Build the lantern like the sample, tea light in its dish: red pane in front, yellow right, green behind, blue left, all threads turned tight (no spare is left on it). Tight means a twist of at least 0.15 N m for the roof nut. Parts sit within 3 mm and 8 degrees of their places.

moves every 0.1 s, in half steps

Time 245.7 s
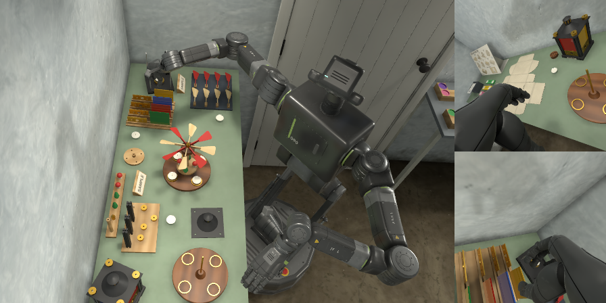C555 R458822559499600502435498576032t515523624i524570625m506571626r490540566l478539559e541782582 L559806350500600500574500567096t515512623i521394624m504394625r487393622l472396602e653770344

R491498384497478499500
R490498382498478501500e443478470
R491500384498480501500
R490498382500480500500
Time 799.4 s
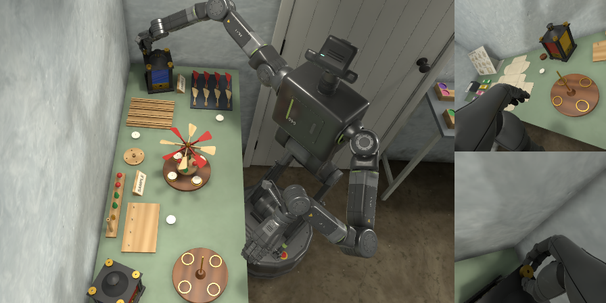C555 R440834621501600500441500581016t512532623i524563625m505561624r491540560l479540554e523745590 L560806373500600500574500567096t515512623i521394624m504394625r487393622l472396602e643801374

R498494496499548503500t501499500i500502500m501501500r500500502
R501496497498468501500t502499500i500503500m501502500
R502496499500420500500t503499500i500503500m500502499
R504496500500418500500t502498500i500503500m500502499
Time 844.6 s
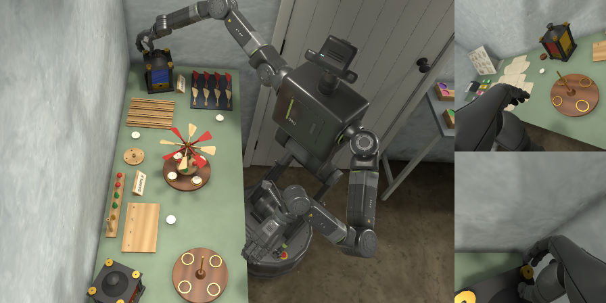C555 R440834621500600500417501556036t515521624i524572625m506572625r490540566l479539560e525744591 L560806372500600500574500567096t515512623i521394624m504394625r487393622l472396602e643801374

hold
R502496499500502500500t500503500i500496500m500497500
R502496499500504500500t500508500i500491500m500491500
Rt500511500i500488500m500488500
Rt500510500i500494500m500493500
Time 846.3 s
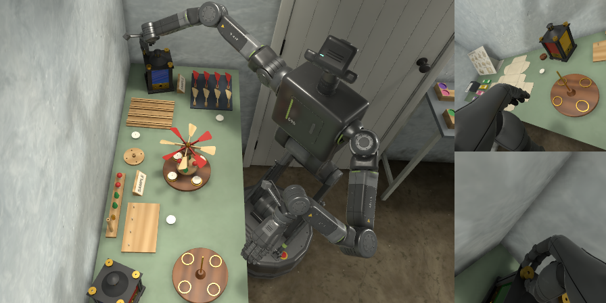C555 R440834621500600500473500596013t507533623i525559625m506562625r491540558l479540553e516748584 L559806372500600500574500567096t515512623i521394624m504394625r487393622l472396602e643801374

Rt517521493i497491497m500488495
Rt517519494m500489496r499501499l500501499
Rt516519494m500491496
Rt508510498i498495498m500496498
Rt499500500i500499500m500501500r501499500l500499500
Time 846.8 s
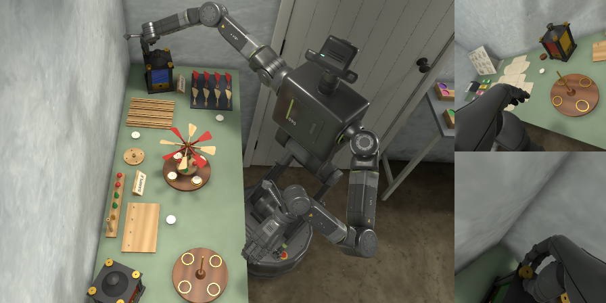C555 R441834622500600500473500596014t510532623i525560626m506560625r490541557l478541551e516748584 L560806373500600500574500567096t515512623i521394624m504394625r487393622l472396602e643801374

R500496496500498500500t499499500i500500499m500502500
Ri500501500m500502500
Rt501498500i500502500m500502500
Rt501497500i500502500m500502500
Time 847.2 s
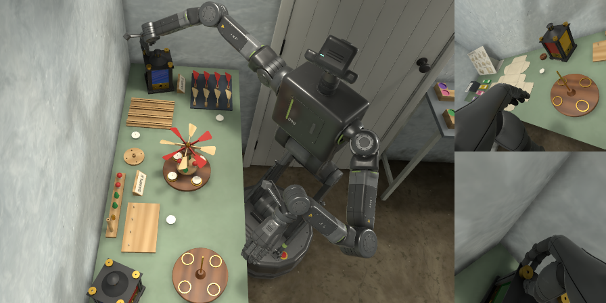C555 R440834621500600500472500596018t508530623i526563626m506564625r491540557l478540551e516747584 L560806373500600500574500567096t515512623i521394624m504394625r487393622l472396602e643801374

Rt503491500i500509499m500508500r499500503l500500502
R501498497500492500500t504497501i499504500m500504500r499500504
R500498500500456500500t504498501i498503500m500504500r500499504l501499504
R503498501500420500500t504501500m500499500r500501504
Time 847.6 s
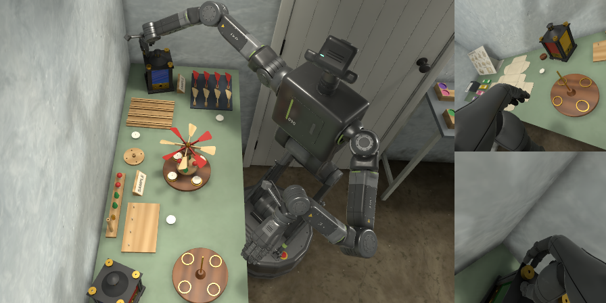C555 R440834621500600500461500592029t512525624i525568625m506569625r490540560l478540554e517746585 L560807372500600500574500567096t515512623i521394624m504394625r487393622l472396602e643801374

R505496502500412500500t503500500i499500500r500500504l500500502
R504496500500426500500t502500500l500500502
R503496501500434500500
R503498501500440500500r500500502l500500502
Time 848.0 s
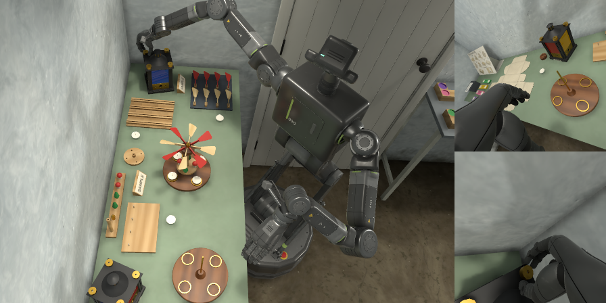C555 R440834621501600500419501559028t515525624i524568625m506568625r490540564l479539557e525743591 L560806372500600500574500567096t515512623i521394624m504394625r487393622l472396602e643801374

R502498499500442500500l500500502
R501498497500444500500
R499496498501444502500l501500502
R501496497501442502500t500501500i500498500m500499500
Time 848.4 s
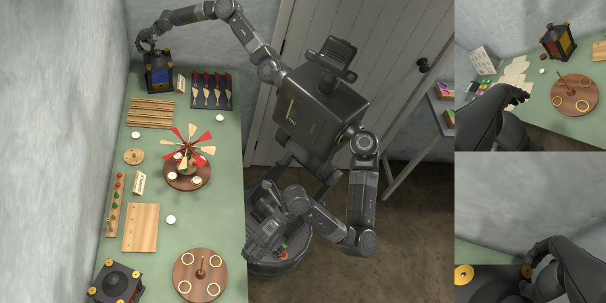C555 R441834622500600499403500523028t515525624i524568625m506568625r490540566l479539559e532752599 L560806373500600500574500567096t515512623i521394624m504394625r487393622l472396602e643801374

R501498497502436499500t500504500i500495500m500496500
R501498497502434499500i500495500m500496500
R498496496501452502500t500504500i500499500m500496500
R500494496501476502500t500504500m500497500
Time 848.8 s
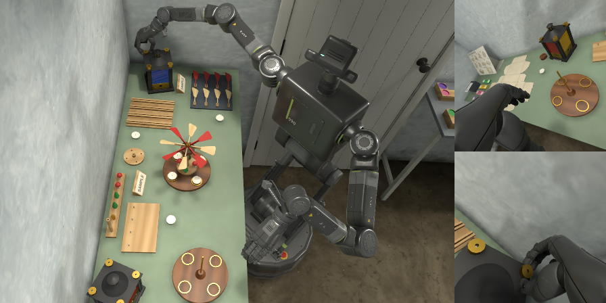C555 R440834622500600500401500483021t515529624i524566626m506564625r490540566l479539560e532763600 L560806373500600500574500567096t515512623i521394624m504394625r487393622l472396602e643801374

Rt501504499i499495499m500498499
Rt501514496i499491498m500495498r500500497l500500498
R501496497500500500500t502518494i498489497m500492497
Rt502519493i498489496m500491496l501500497
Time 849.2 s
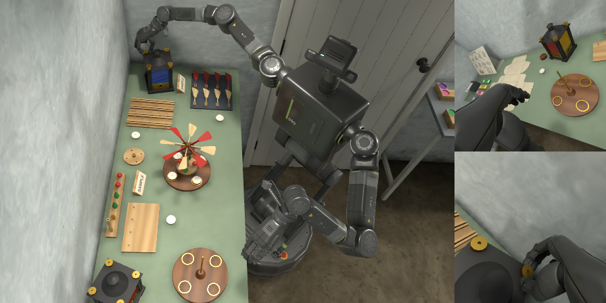C555 R440834622500600500402500480017t515531624i524564626m506563625r490540565l479539559e532763600 L560806372500600500574500567096t515512623i521394624m504394625r487393622l472396602e643801374

Rt502517495m500493497r500500497l501500497
Rt501516495i499491497
Rt501515495m499494497r500500497l500500498
Rt501514495r500500497l500500498
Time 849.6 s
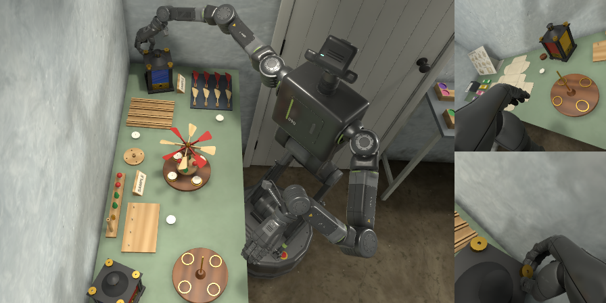C555 R440834622500600500402500480016t515531624i524563625m506562624r491540561l479539555e532763600 L560806373500600500574500567096t515512623i521394624m504394625r487393622l472396602e643801374

R501494497i498492498m500495498l500500498
Rr500501497l500501498
Rl500501498
hold
Rr499501499l500501499
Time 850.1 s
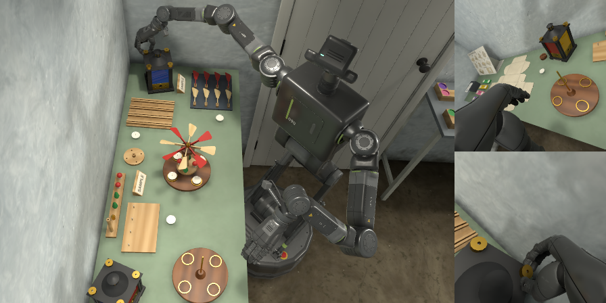C555 R440834622500600500402500480017t515531624i524564625m506562624r491541557l479540552e532763600 L560806373500600500574500567096t515512623i521394624m504394625r487393622l472396602e643801374

R501494497500506500500t501518494i498489496m500493497l500501499
R501494497500518500500t502519493r499501499
R501494497500528500500t502521493i498487496m499491497r500502499l500501499
R502494499500532500500t503523492i498486496m499490496
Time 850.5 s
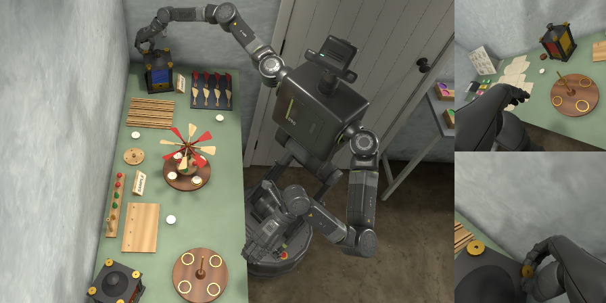C555 R440834622500600500400500491016t514531623i524563625m506562624r490542556l478542551e533761601 L560806373500600500574500567096t515512623i521394624m504394625r487393622l472396602e643801374

R502494499500534500500t504521492i498487496
R502494499500532500500t505523492
R502494499500532500500t506526490i497485495m500489495
R502494499500532500500t508529488i497484494m500488494
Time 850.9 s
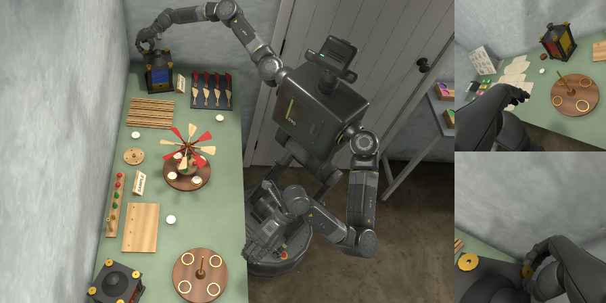C555 R440834621500600499401500513015t511532623i524562625m506561624r490543556l478542551e533755600 L560806372500600500574500567096t515512623i521394624m504394625r487393622l472396602e643801374

R502494499500532500500t509530487i497483494m500487494
R501494497500532500500t510529488i497484494
R501494497500532500500t511528488i497485494
R502494499500534500500t512526490i497487495m499488495e473468473
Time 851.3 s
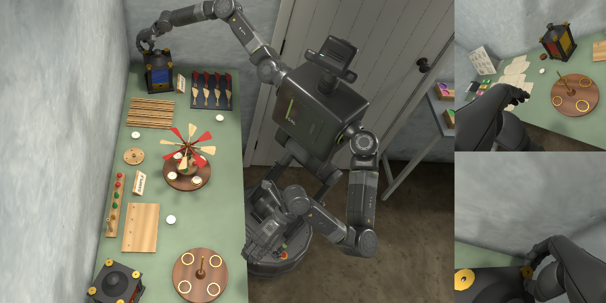C555 R440834621500600499405500531014t509532623i524561625m507561624r490543556l478542551e531749597 L560806373500600500574500567096t515512623i521394624m504394625r487393622l472396602e643801374

R502494499500530500500t513524491i497489496m498489495
R503494496500518500500t514523491
R503496496500508500500t515521492i497490496m499490495
Rm500492496
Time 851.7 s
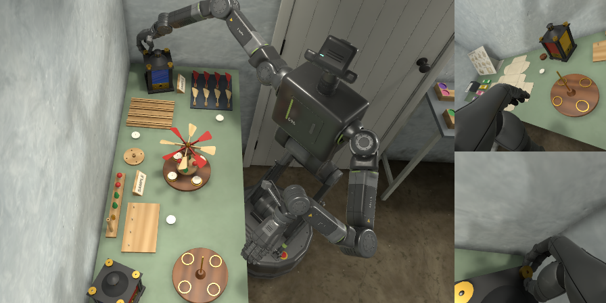C555 R440834622500600500411500546013t508533623i524561625m505561624r490543556l478542551e528745594 L559806373500600500574500567096t515512623i521394624m504394625r487393622l472396602e643801374

Rt516520493
R500494496500502500500t516522492i497488496m500491496
R500494496500516500500
R500494496500532500500t516523491i497486495
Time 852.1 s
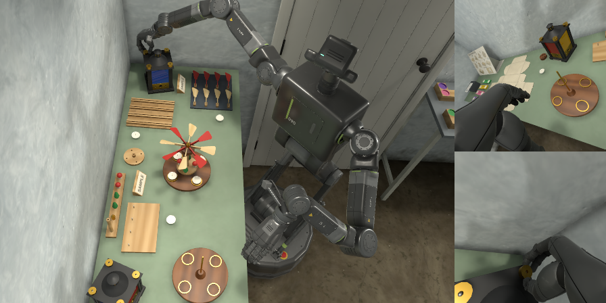C555 R441834622500600499413500549013t510533623i524562625m506560624r490543556l478542551e527745593 L560806373500600500574500567096t515512623i521394624m504394625r487393622l472396602e643801374

R499496494500546500500
R499496494500552500500
R499494494500540500500t518521492m499493497
R498494492500520500500
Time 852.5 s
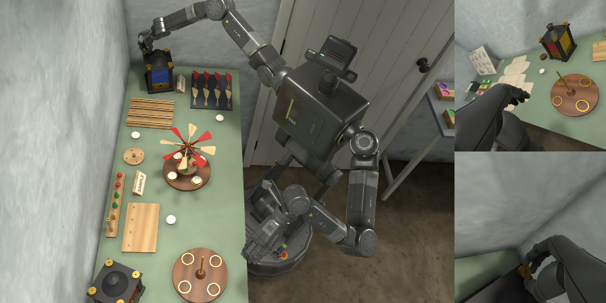C555 R441834622500600500431500573010t509535623i524562625m506557623r490543556l478542551e522742587 L560806373500600500574500567096t515512623i521394624m504394625r487393622l472396602e643801374

R496494491t517518493m500498499
Rt516517494m500500501
Ri497486495
R500498496500500500500t515516494
hold
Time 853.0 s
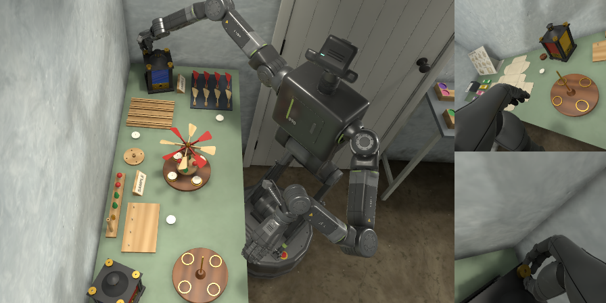C555 R441834623500600500433500574010t510535623i524562625m506556623r490543556l478542551e521742587 L560806373500600500574500567096t515512623i521394624m504394625r487393622l472396602e643801374

hold
Rm500498498
R496496491t511511497i498490497m500498499
R494496487t503503499i499497499m500499500
R491494487498498501500t500499500i500501500m500502501
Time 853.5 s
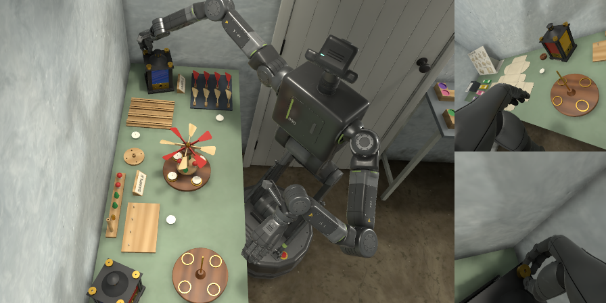C555 R441834623501600501433500574010t509534623i524563625m506556623r490543556l478542551e521742587 L560806373500600500574500567096t515512623i521394624m504394625r487393622l472396602e643801374

R493494486t501499500i500501500m500503501
Rt502498500i500502500m500503500
Rt502498500i500502500m500504500
R496498493t504495500i500506500m500507500r500499502l500499501
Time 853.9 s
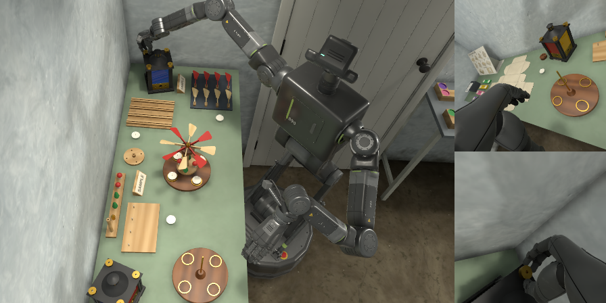C555 R440833621500600500432500573018t509530623i524565626m505561624r490543556l478542551e521742587 L560806373500600500574500567096t515512623i521394624m504394625r487393622l472396602e643801374

R501498497t506492501i500507500m501510501r500498504l500498504
Rt507491501i500504500m501511501r500499503l501497504
Rt504495501m501507501r500499506l501499505
Rt501499501m500501501
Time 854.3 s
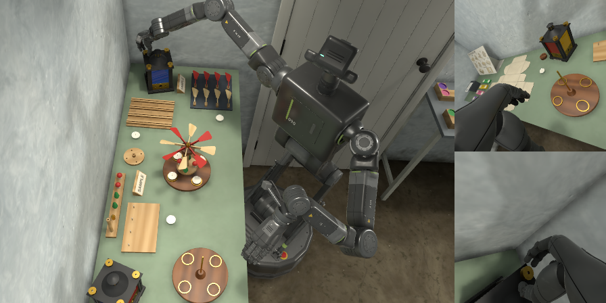C555 R440833621500600500432500573035t515522624i524571626m506572625r490541560l479539555e521742587 L560807372500600500574500567096t515512623i521394624m504394625r487393622l472396602e643801374

R502498499l500500503
Rt499500500i500502500m500499500r500500502
R501498497500496500500t500499500m500501500r500500502l500500502
hold
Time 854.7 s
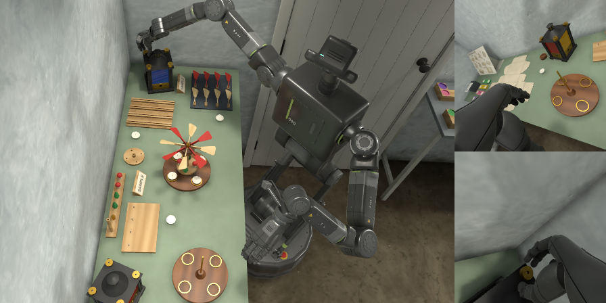C555 R440834621500600500431500573035t515522624i524572626m506572626r490541564l478539558e522742587 L560806372500600500574500567096t515512623i521394624m504394625r487393622l472396602e643801374

Rm500501500r500500502
Rl500500501
R502498499
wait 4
R502498499
hold
hold
hold
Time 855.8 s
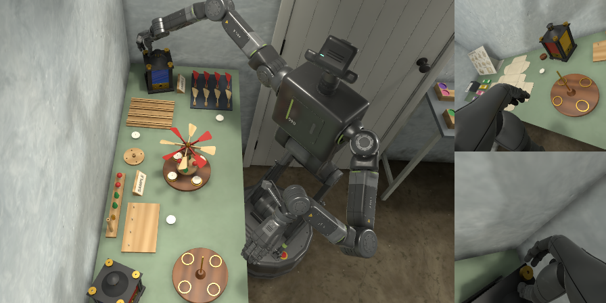C555 R440834621500600500431500572036t515521625i524573626m506572626r490541566l478540560e522742588 L560806372500600500574500567096t515512623i521394624m504394625r487393622l472396602e643801374

R502498499500478500500t500501500i500499500m500499500
R502498499500456500500t500509499i499495499m500496499r500500499l501500499
R502496499501448502500t500503500i500497500m500497500r500499500l501500500
R503496501501454502500t500507500i500493500m500493500
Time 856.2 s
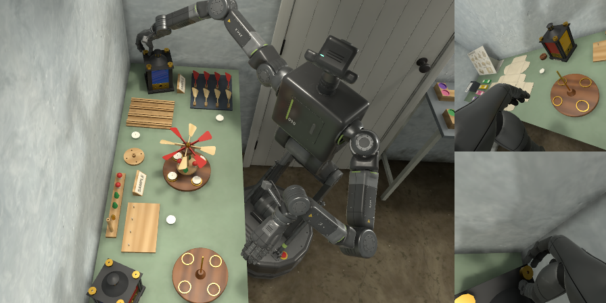C555 R440834621500600500416500554028t515526624i524569625m506570625r490541566l479540559e526744592 L560806372500600500574500567096t515512623i521394624m504394625r487393622l472396602e643801374

R502498499500472500500t500503500i500490500m500490500
Rt500504500i500495500m500495500
Rt500499500i500495500m500495500
Rt501510497i499496498m500497498r500501499l500500499
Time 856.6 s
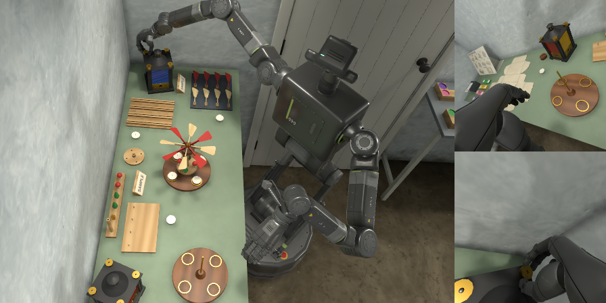C555 R440834622500600499410500543020t515528625i524563626m506563626r490540566l479539560e528746595 L560806373500600500574500567096t515512623i521394624m504394625r487393622l472396602e643801374

Rt502521494i498490497m500492496r500500497l500500497
Rt503530488i498487494m499488493
Ri498486495m499488494r500500497
Rt503529488i498485495m500486494r500500497l501500498
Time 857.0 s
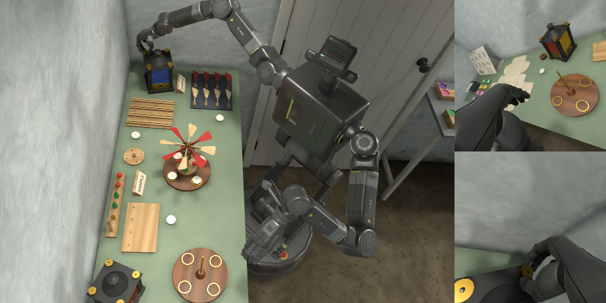C555 R440834621500600499410501543015t516531624i524562625m505561624r491540563l479540557e528746595 L560806373500600500574500567096t515512623i521394624m504394625r487393622l472396602e643801374

Rt503530487i497484494m500486494l501501498
Ri497483494r500500497l500500498
Rr500500497l500500498
R501496497500506500500t502530487i496484494l500500498
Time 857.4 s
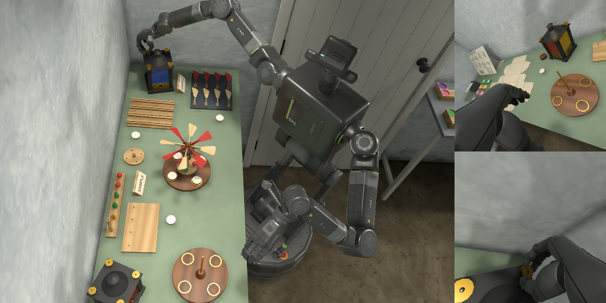C555 R440834622500600499410501544015t516531624i525561625m505560624r491540559l479540554e528746595 L560806373500600500574500567096t515512623i521394624m504394625r487393622l472396602e643801374

R501496497500518500500t502529488i496485494m500488494r499501497l500501498
R501496497501528502500t502527489m500488495l500501498
R501496497503532501500i498486495
R501496497502534499500t504526490m500488495r500501499l500501499
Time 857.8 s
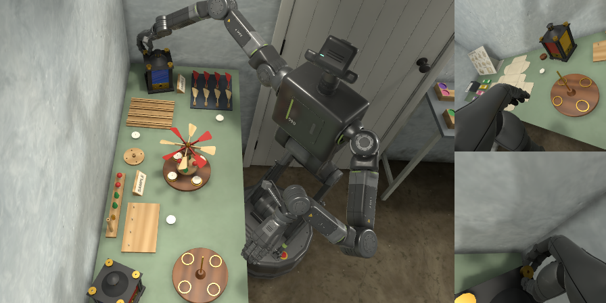C555 R440834621500600500420500560015t513532624i524561625m505561625r490541557l479541552e525743591 L560806372500600500574500567096t515512623i521394624m504394625r487393622l472396602e643801374

R500496500500536500500t505525490i497487495l500501499
R500496500498536501500t506524491i497488496m500488495r500502499
R502496499500534500500t507523492i497489496m500489495
R503496501500534500500t509522492e483502484
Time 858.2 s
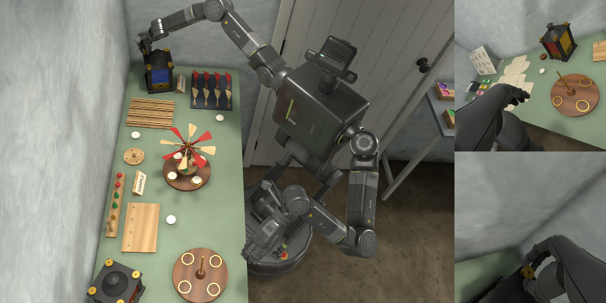C555 R440834621500600500436500577014t509532623i524560625m505562625r490542556l478542551e521742587 L560806372500600500574500567096t515512623i521394624m504394625r487393622l472396602e643801374

R503496501500534500500t511522493
R504496500500528500500t512521493i497491497m500489495
R504496500500520500500t513521493
R504496500500514500500t514520493
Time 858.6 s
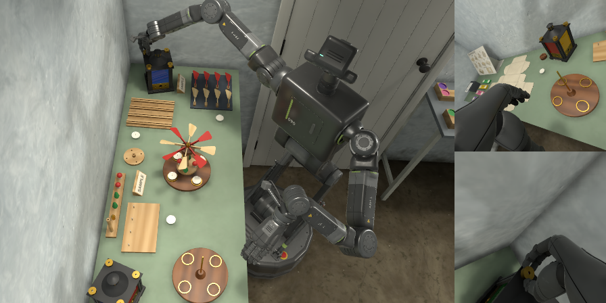C555 R440834621500600500450500587015t508532623i524560625m505562625r490542556l478542551e518743585 L559807372500600500574500567096t515512623i521394624m504394625r487393622l472396602e643801374

R504496500499512498500t515520493m500489495
R504496498500510500500
R502496499500510500500t513522493i498489496m500491496
R501496497500508500500
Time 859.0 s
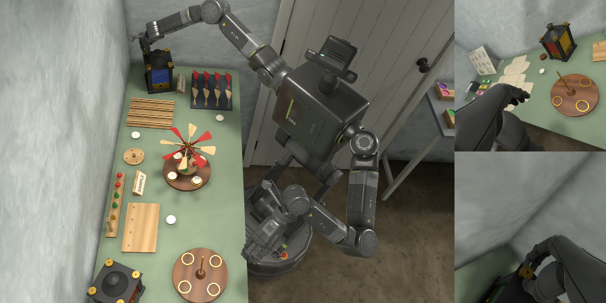C555 R440834622500600500455500589015t510531624i523561625m506561625r490542556l478542551e518744584 L560806373500600500574500567096t515512623i521394624m504394625r487393622l472396602e643801374

R501496497500506500500t514523492i498488496
hold
hold
R501496497500500500500t512517495i498491497m500493497
R501496497500498500500t504506499i499497499m500498499
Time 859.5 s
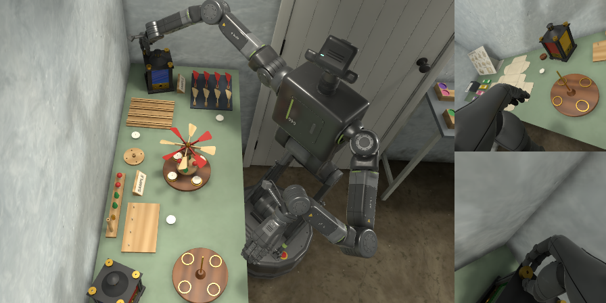C555 R440834622500600500457500590015t510531624i524561625m506561625r490542556l478542551e518744584 L560806373500600500574500567096t515512623i521394624m504394625r487393622l472396602e643801374

Rt500499500i500501500m500501500
Rt500499500i500501500m500501500
Rt501498500i500502500m500502500
Rt501498500i500502500m500502500
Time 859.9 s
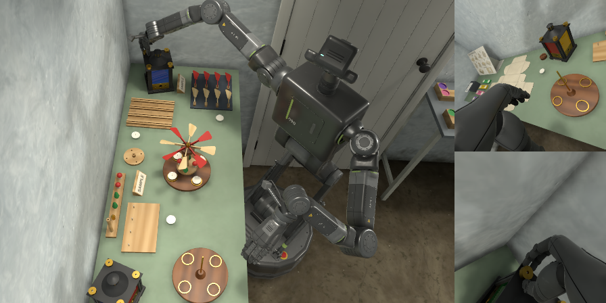C555 R440834621500600500456500590019t509529624i524563626m506563625r490542556l478542551e518744584 L560806373500600500574500567096t515512623i521394624m504394625r487393622l472396602e643801374

Rt502495500i500506500m500505500r500499501l500499501
Rt503493500i500507500m500508500r500497503l500500503
Rt504495500m500506500r500498506l500499504
Rm500503500l501497504
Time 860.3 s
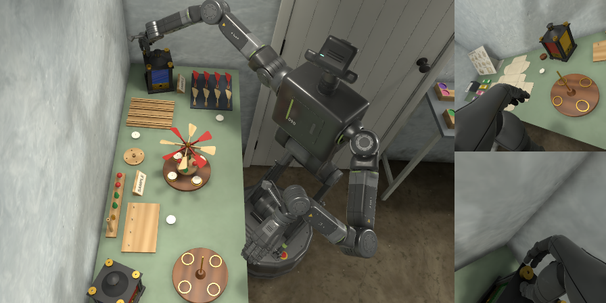C555 R440834621500600500456500590032t513523624i524570626m506570625r490540559l478541554e518744584 L560806372500600500574500567096t515512623i521394624m504394625r487393622l472396602e643801374

R502496499t502498500i500502500m500501500r500500503l501498505
R502480499m500501500r500500502
R501460497r500500502
R501436497m500501500r500500502l500500502
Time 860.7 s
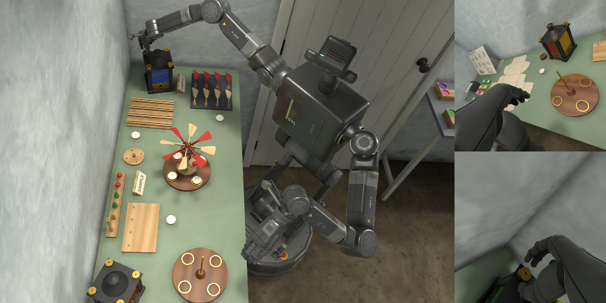C555 R440832621500600500456500590035t514522624i524572626m506572625r490540563l479539558e518742584 L560806372500600500574500567096t515512623i521394624m504394625r487393622l472396602e643801374

R503424496r500500502
R509418487r500500502
R519426470e521440485
R528438453e523432475
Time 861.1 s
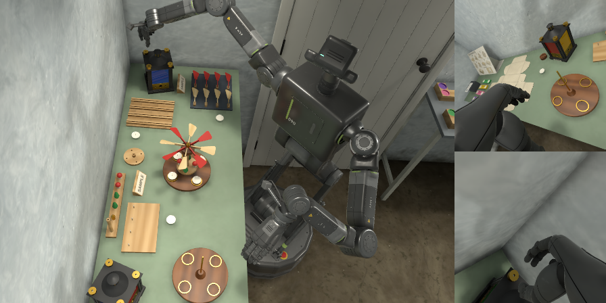C555 R442816619500600500456500590036t514521624i524572626m506572625r490540566l478539560e523732583 L560806372500600500574500567096t515512623i521394624m504394625r487393622l472396602e643801374

R536452437500502500500e523432470
R541462430e525438470
R541462430e527440469
R538466434e526450471
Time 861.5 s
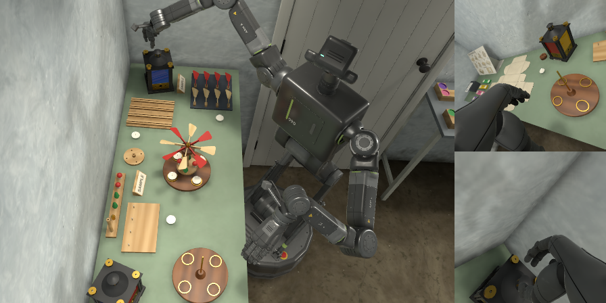C555 R449807606499600500457499590036t514521624i524572626m506572625r490540566l478539560e528718576 L560807372500600500574500567096t515512623i521394624m504394625r487393622l472396602e642801374

R535468440499502498500e523456475
R530476452
R521482465e518482496
R511492481
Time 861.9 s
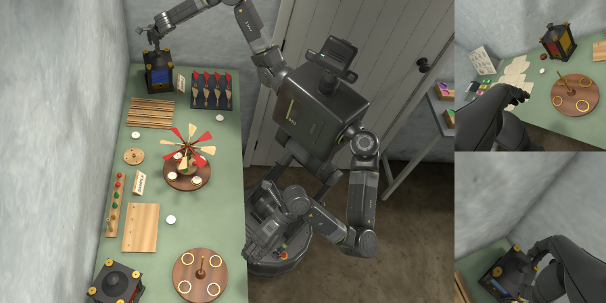C555 R455803596500600500458500591036t514521624i524572626m506572625r490540566l478539560e532711572 L560807372500600500574500567096t515512623i521394624m504394625r487393622l472396602e642801374

R505494493
hold
hold
hold
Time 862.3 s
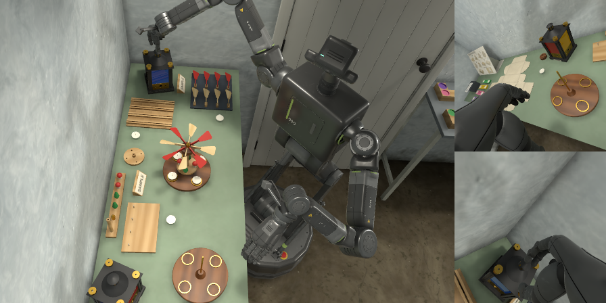C555 R455802595500600500458500591036t514521624i524572626m506572625r490540566l478539560e533711572 L560806373500600500574500567096t515512623i521394624m504394625r487393622l472396602e642801374

hold
hold
hold
hold
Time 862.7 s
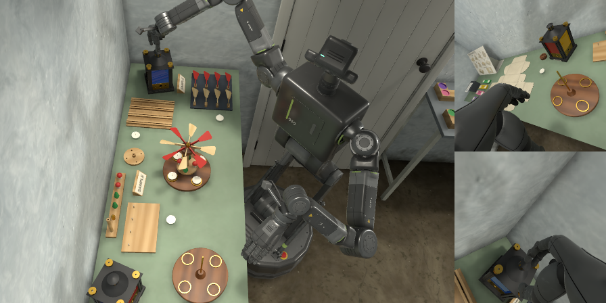C555 R455802595500600500458500591036t514521624i524572626m506572625r490540566l478539560e533711572 L560806372500600500574500567096t515512623i521394624m504394625r487393622l472396602e642801374

hold
hold
hold
hold
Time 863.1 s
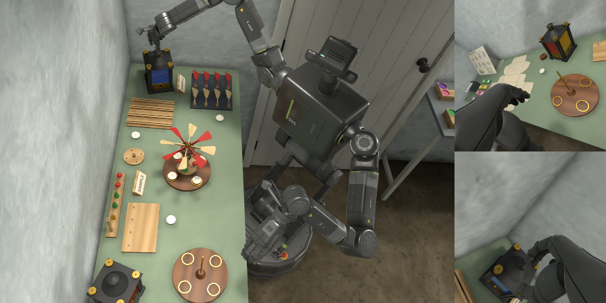C555 R455802595500600500458500591036t514521624i524572626m506572625r490540566l478539560e533711572 L560806372500600500574500567096t515512623i521394624m504394625r487393622l472396602e642801374

done
